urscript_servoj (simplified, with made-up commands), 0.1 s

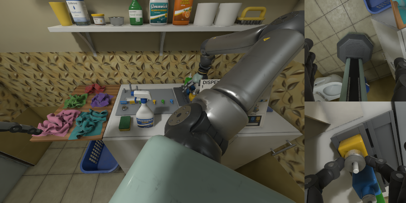R joints 40 132 -74 92 -62 30 48, 114 -746 959, 2 0 -100, 97 25 2, 29, tips 0 -25 145, 23 82 143, 0 22 146, -23 80 144. L joints 143 10 -117 96 -69 50 -98, 485 29 1132, 0 0 -100, 0 -100 0, 126, tips 0 76 145, 23 -74 147, 0 -74 147, -23 -74 147. Torso joints 675. Base. Head -61 42. Camera 93 -76 1408, 36 -64 -68, -87 -49 0
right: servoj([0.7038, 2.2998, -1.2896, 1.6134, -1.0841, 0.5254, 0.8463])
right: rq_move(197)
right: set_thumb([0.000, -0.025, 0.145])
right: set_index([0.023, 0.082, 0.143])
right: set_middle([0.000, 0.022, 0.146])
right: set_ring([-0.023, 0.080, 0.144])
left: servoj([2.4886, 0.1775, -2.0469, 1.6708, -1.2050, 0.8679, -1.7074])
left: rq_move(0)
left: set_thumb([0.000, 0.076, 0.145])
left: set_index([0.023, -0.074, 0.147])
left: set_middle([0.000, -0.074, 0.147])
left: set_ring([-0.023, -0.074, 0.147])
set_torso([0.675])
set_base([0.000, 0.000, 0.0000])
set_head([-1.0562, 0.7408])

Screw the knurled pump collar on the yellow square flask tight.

right: servoj([0.7791, 2.2833, -1.2841, 1.6070, -1.1562, 0.4790, 1.2154])
right: rq_move(227)
right: set_thumb([0.000, -0.016, 0.142])
right: set_index([0.023, 0.079, 0.144])
right: set_middle([0.000, 0.009, 0.142])
right: set_ring([-0.023, 0.078, 0.145])
left: servoj([2.4885, 0.1768, -2.0474, 1.6698, -1.2052, 0.8681, -1.7081])
set_base([0.000, 0.000, -0.0002])
